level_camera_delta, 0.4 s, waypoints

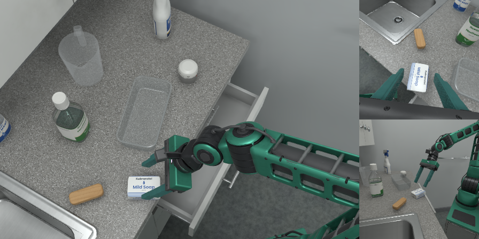R -85 1050 330, -57 82 -3, -3 1 100, 78. Camera 2054, 0 90 44, 100 0 0

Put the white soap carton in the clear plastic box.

R483564499500503500496
